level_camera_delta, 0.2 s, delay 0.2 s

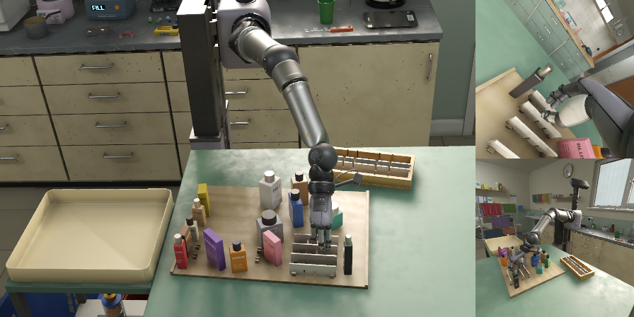R 121 1019 1101, -2 100 -8, -17 -8 -98, 12, tips 13 27 104, 20 52 105, 6 52 105, -8 34 55. Base. Camera 1102, -5 57 82, 100 8 0

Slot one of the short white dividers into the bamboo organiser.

R499502497499500499501t500499500i500500500m500500500r500500499 B500500500
